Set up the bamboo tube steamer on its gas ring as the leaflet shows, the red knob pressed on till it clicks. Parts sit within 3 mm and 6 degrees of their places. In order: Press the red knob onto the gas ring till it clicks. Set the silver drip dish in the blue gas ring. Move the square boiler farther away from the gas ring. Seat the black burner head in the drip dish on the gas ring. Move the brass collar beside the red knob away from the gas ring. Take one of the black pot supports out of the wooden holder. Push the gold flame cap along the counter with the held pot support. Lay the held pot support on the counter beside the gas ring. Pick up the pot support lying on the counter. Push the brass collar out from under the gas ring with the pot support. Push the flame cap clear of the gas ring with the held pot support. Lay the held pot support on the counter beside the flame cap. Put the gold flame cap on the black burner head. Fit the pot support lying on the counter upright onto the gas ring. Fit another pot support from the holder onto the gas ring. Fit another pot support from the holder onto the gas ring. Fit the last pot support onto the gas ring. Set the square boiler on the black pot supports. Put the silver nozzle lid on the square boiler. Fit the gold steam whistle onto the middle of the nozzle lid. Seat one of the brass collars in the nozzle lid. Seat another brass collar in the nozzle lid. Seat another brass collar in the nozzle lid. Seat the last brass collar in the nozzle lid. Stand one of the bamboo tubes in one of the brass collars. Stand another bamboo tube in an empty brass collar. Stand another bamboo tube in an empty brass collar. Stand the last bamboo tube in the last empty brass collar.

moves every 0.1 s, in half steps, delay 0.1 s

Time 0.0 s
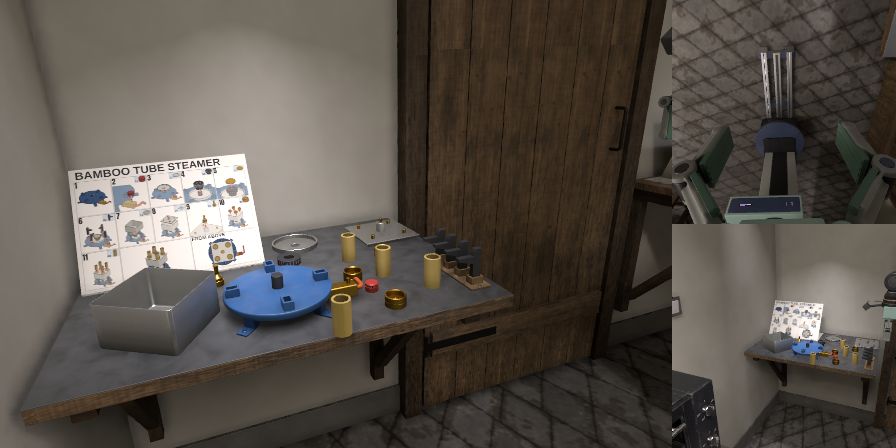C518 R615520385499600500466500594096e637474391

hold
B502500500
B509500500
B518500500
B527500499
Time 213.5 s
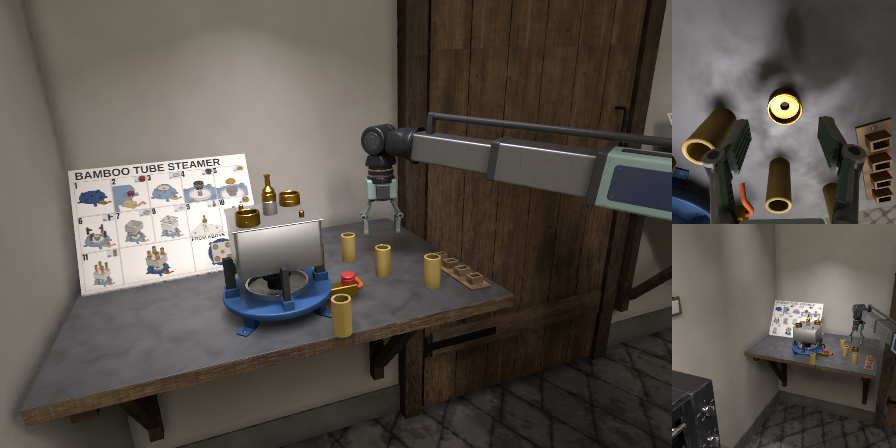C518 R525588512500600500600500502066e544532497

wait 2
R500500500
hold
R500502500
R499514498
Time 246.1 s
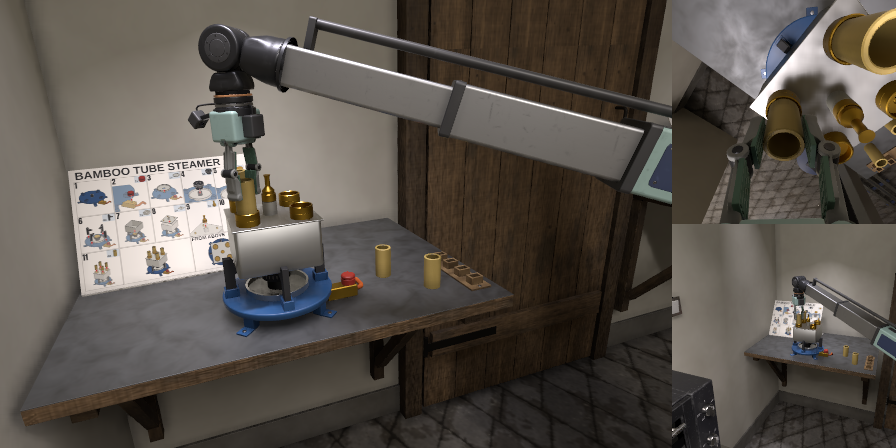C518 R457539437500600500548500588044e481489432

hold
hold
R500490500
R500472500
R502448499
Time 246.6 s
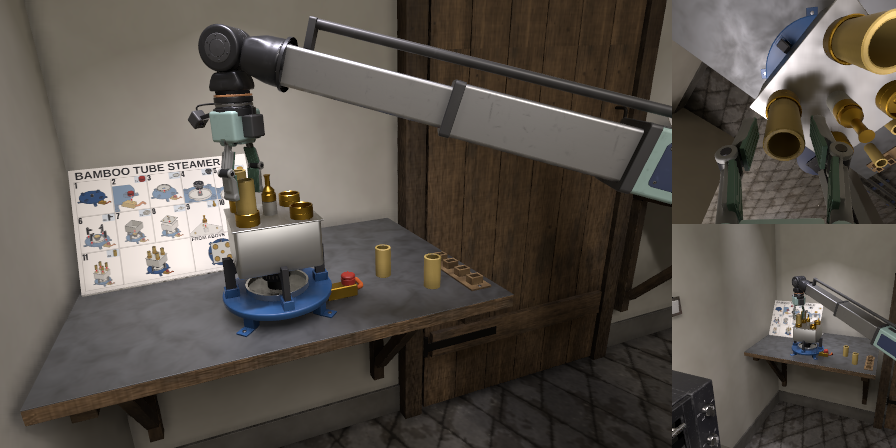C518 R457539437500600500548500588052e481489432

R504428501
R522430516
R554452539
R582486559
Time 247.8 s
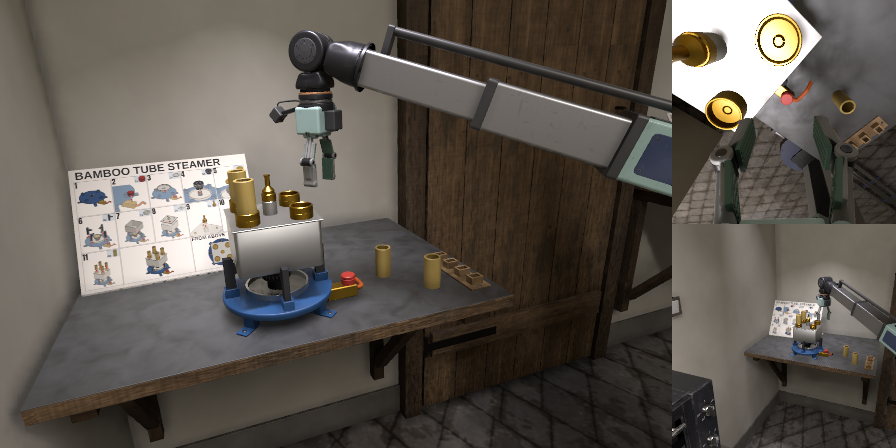C518 R492542461499600500548501588058e513491451

R595564567
R595566567
R592570564
R583580558
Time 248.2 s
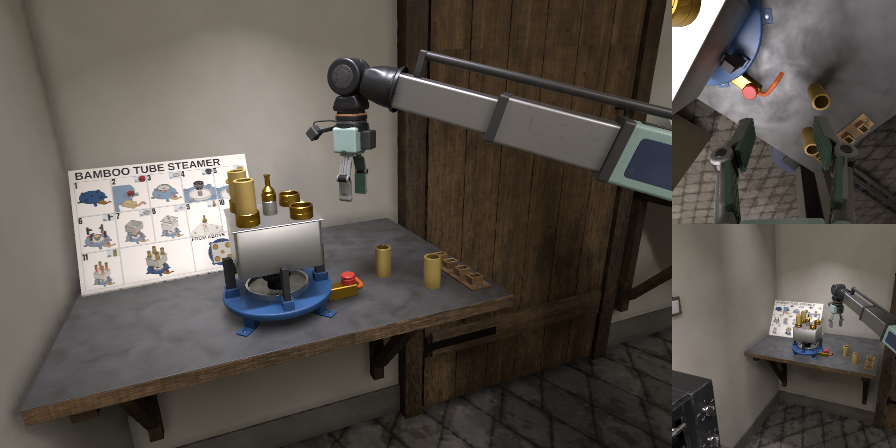C518 R511555474499600500548501588058e532504463

R572592549
R556596540
R539592527
R522578516
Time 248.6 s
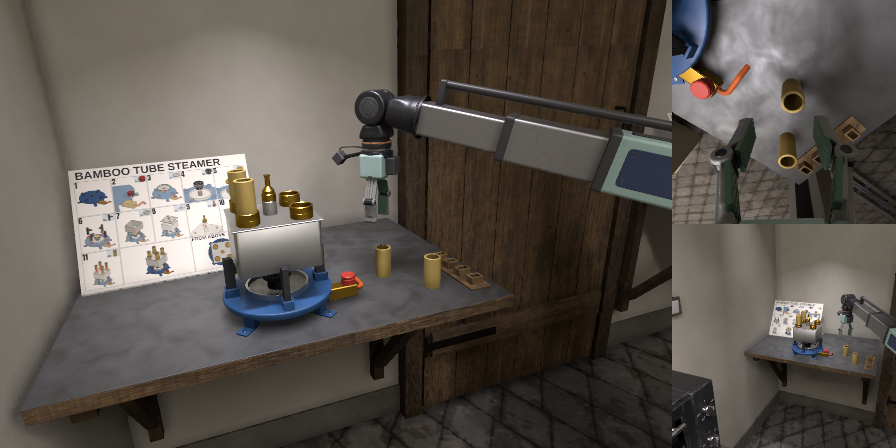C518 R521569481499600500548501588058e541515468

R511560507
R506538504
R501518502
hold
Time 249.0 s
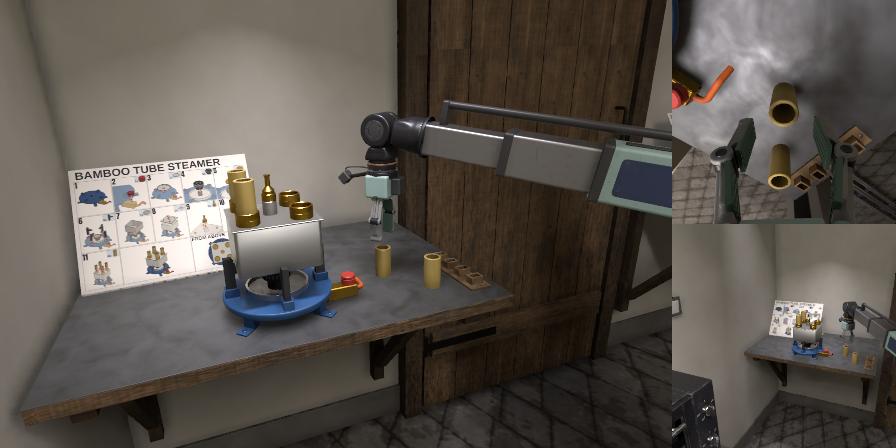C518 R523579483500600500548500588058e544525470

R500502500
hold
hold
R500518500
R499536498499500498500
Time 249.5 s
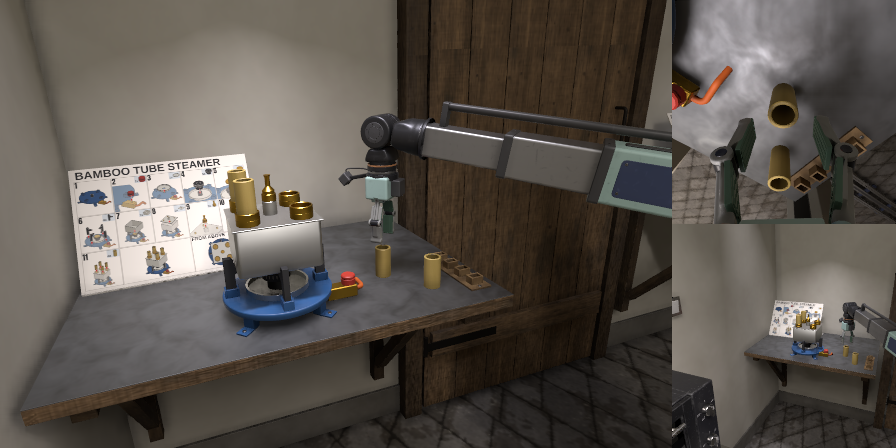C518 R523580483500600500548500588058e544526470

R499554498
R499558498
R500550500
R500538500
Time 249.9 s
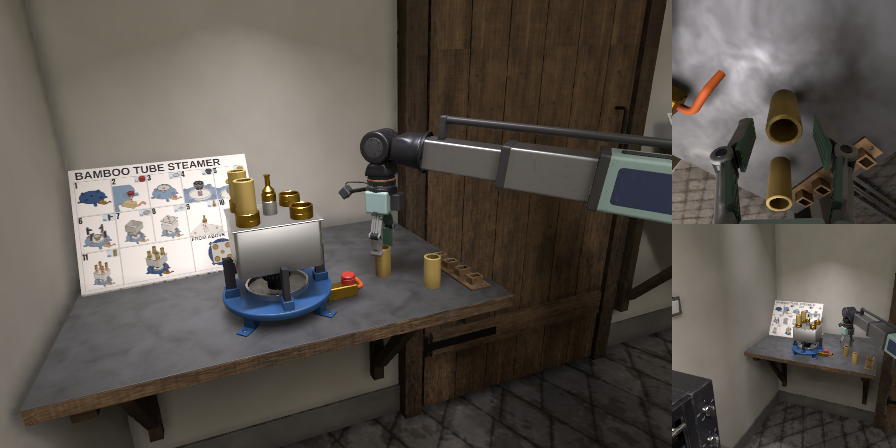C518 R523589482501600500548500588058e544534470

R500522500
hold
R500502500
R500500500500500500460
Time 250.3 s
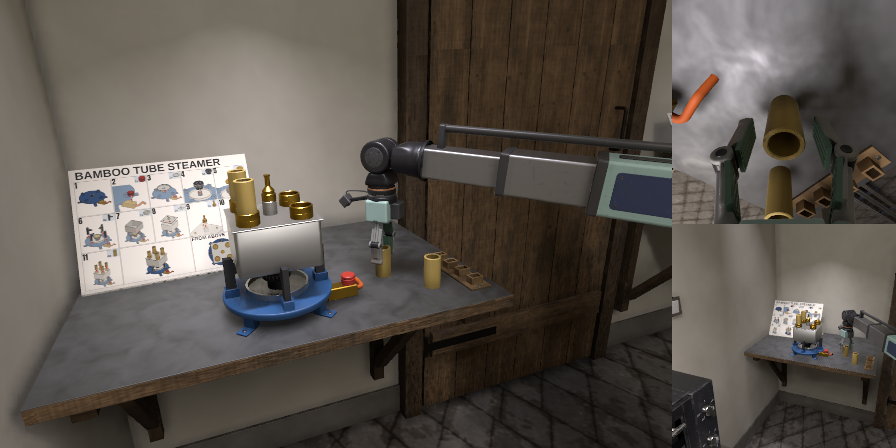C518 R523592482500600500548500588058e544537470

R500500500500500500460
R500500500500500500460
R500500500500500500460
R500500500500500500464
hold
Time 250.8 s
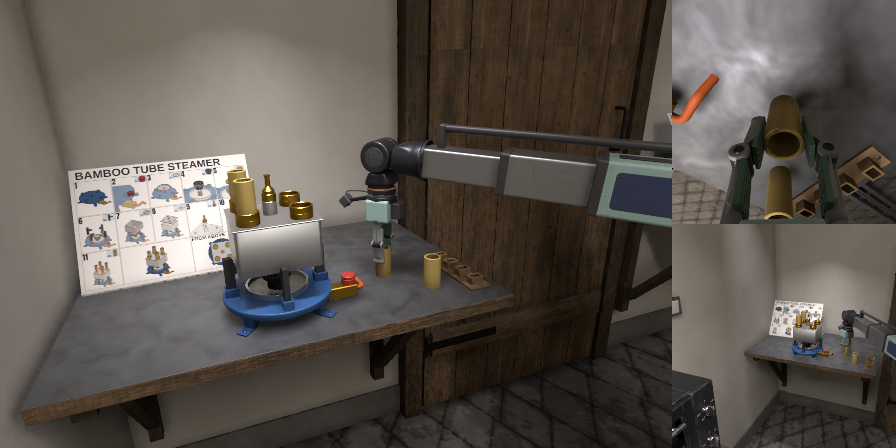C518 R523592482500600500548500588035e544537470

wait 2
R500482500
R497458499
R494426496
R487404487
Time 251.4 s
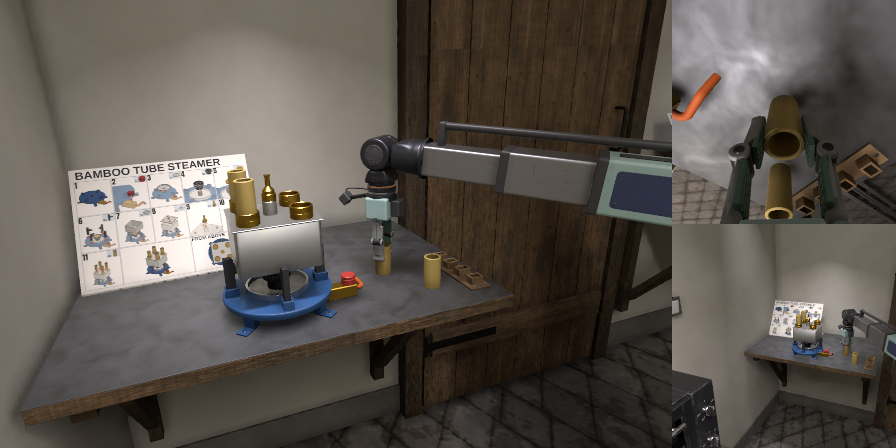C518 R523589482500600500548500588035e544534470

R475390477
R463386466
R450392454
R441398446
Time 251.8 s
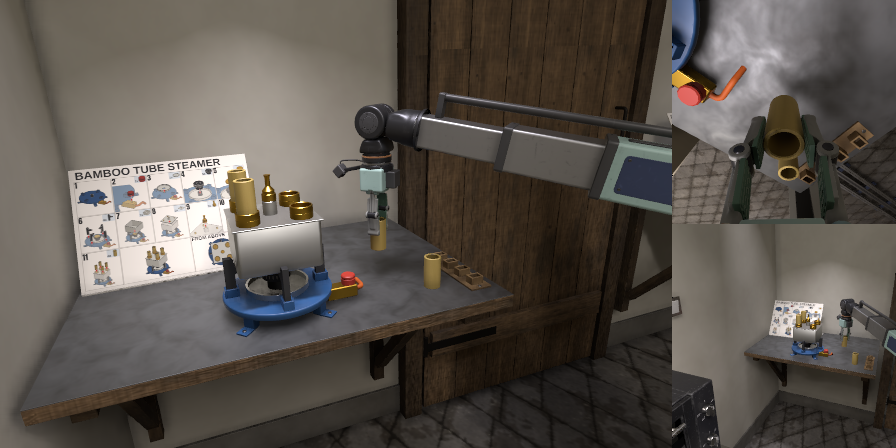C518 R518569478500600500548500588035e538515465

R435404440
R429410436
R428412434
R428414432
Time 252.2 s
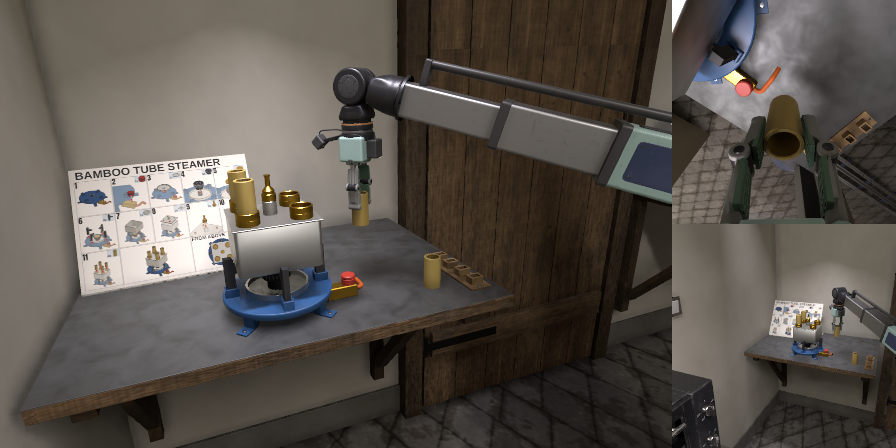C518 R508554469500600500548500588035e530504459

R428414432
R426414432
R426420432
R426430432
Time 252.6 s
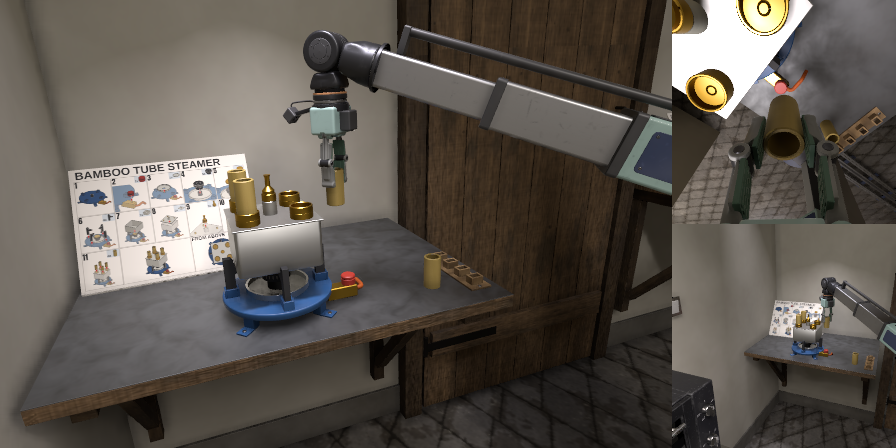C518 R494537456501600500548500588035e514487447

R432460439
R444492449
R465518466
R481528483
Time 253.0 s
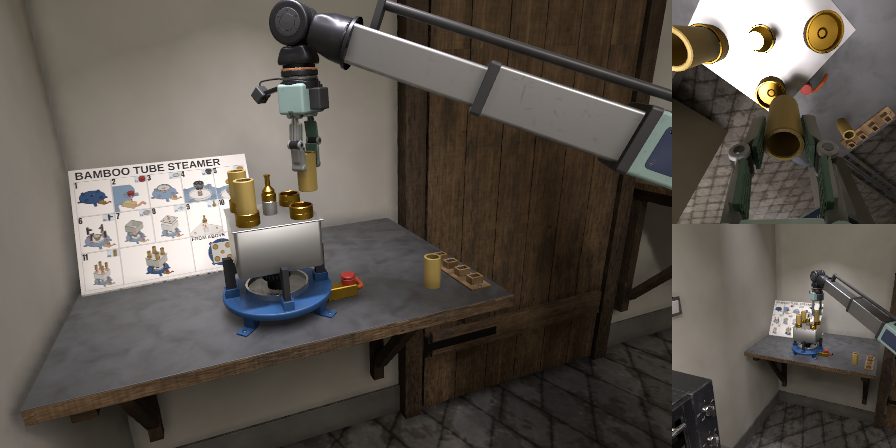C518 R484530447501600500548500588035e506482440

R494522494
R497512499501500502500
R500504500
hold
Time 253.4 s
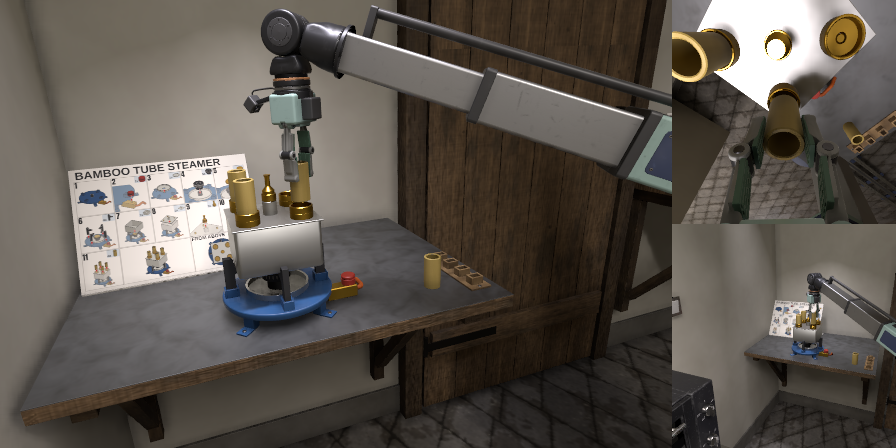C518 R481534444500600500548500588035e504485438

hold
R500512500
R498522501
R498530501
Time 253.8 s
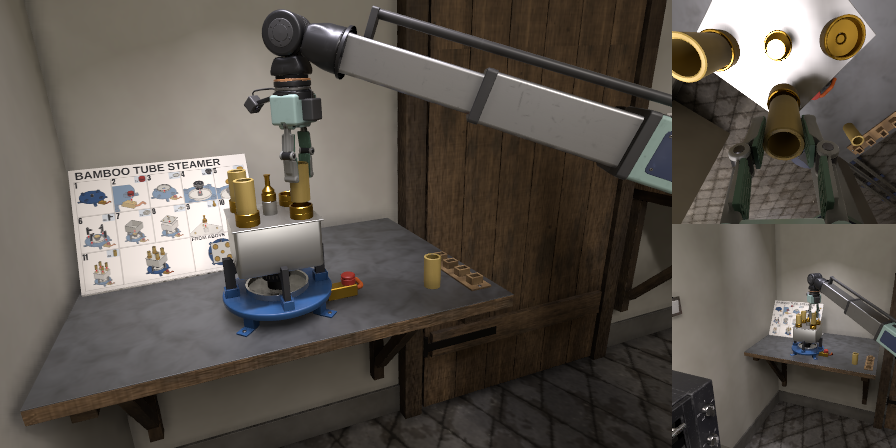C518 R481535444500600500548500588035e504486438

R498526501
R500518500
hold
hold
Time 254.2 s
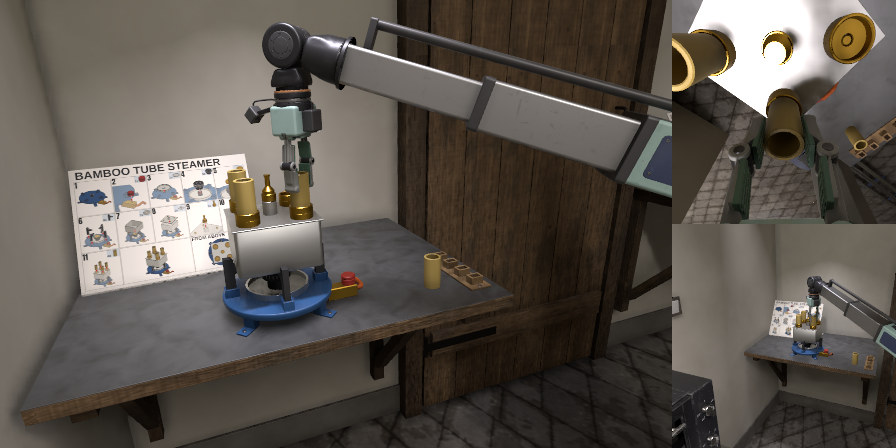C518 R481539444500600500548500588035e504490438

hold
R500502500500500500517
hold
hold
hold
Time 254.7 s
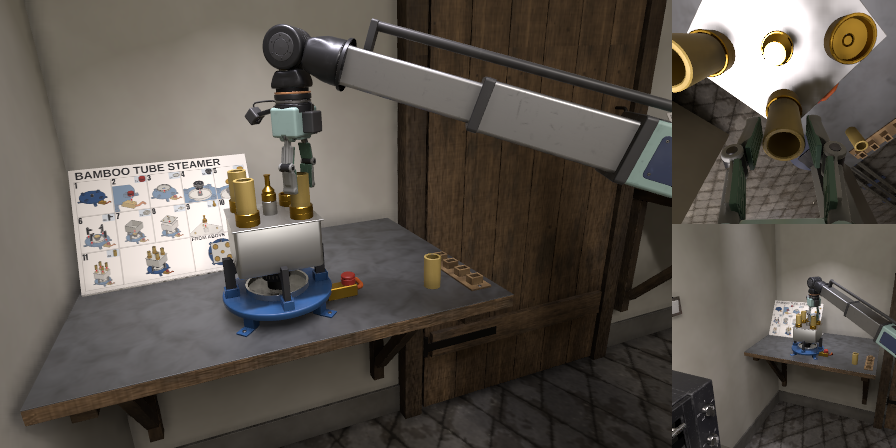C518 R481540444500600500548500588052e504490438

R500490500
R500470500
R503448501
R505426502
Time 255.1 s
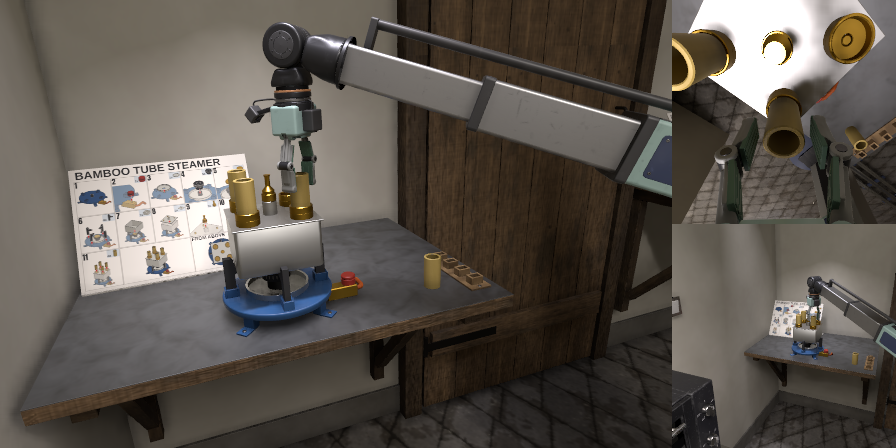C518 R481538444500600500548500588052e504489438

R529432509
R565458522
R598498532
R614534535
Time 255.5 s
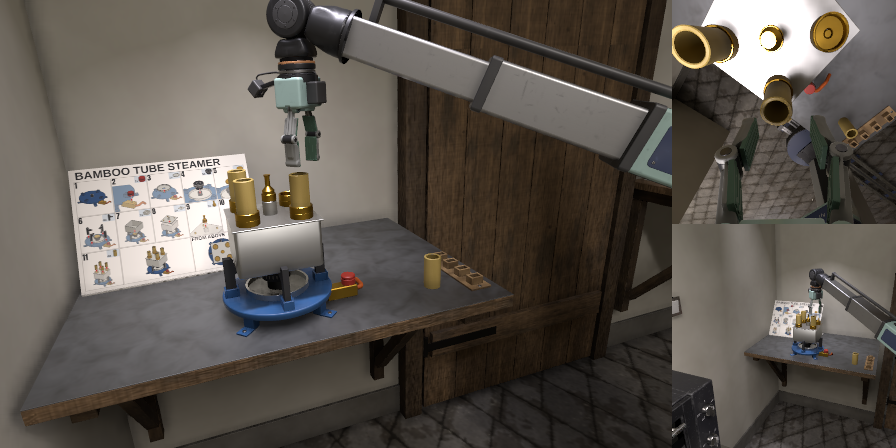C518 R488527447500600500548500588052e512479441

R614556535500500500506
R611566534
R610568536
R610570536
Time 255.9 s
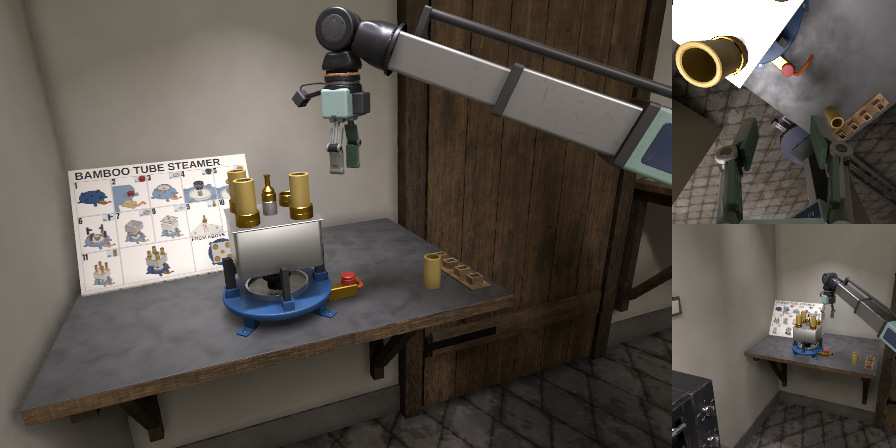C518 R507536453499600500548500588058e532489445

R612570536
R611570534
R608572532
R604578532
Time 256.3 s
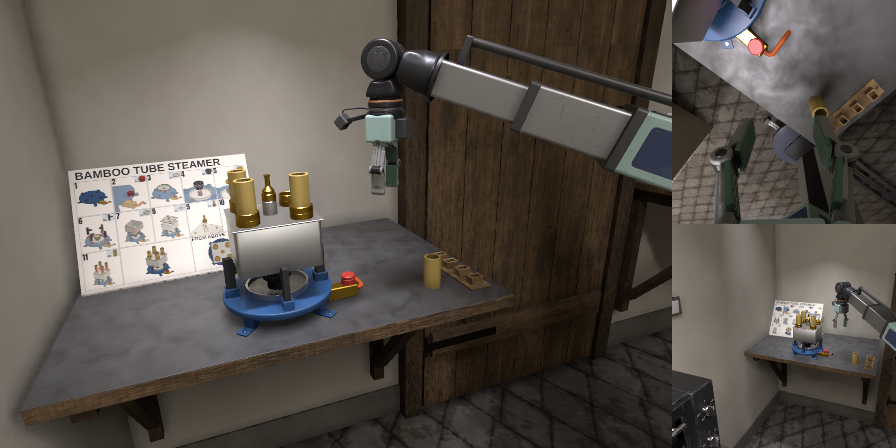C518 R527548459499600500548500588058e551501450

R595586531
R583596526
R565600522
R545596514
